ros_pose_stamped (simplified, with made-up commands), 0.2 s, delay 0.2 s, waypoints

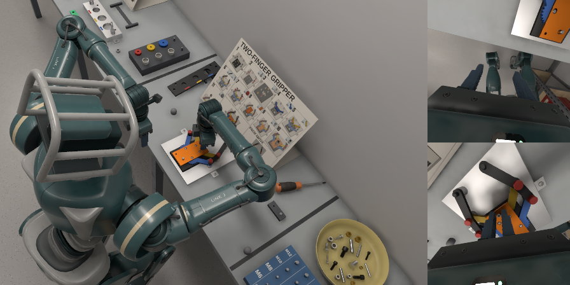R 445 -75 850, 0 1 -100, -64 -77 0, 13. L 286 83 906, 0 0 -100, -26 -97 0, 65. Base. Camera -166 -463 1995, 47 27 -84, 65 -75 13
right_pose: {position: {x: 0.4455, y: -0.0749, z: 0.8496}, orientation: {x: -0.941, y: 0.340, z: 0.003, w: 0.004}}
right_gripper: {position: 0.0130}
left_pose: {position: {x: 0.2858, y: 0.0832, z: 0.9062}, orientation: {x: 0.991, y: -0.131, z: 0.000, w: 0.000}}
left_gripper: {position: 0.0652}
base: {forward: 0.0000, left: 0.0000, turn_left: 0.000}

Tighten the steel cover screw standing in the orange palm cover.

right_pose: {position: {x: 0.4455, y: -0.0741, z: 0.8491}, orientation: {x: -1.000, y: -0.023, z: 0.003, w: 0.002}}
right_gripper: {position: 0.0080}
left_pose: {position: {x: 0.2859, y: 0.0835, z: 0.9060}, orientation: {x: 0.991, y: -0.131, z: -0.001, w: 0.000}}
base: {forward: 0.0002, left: -0.0002, turn_left: 0.000}
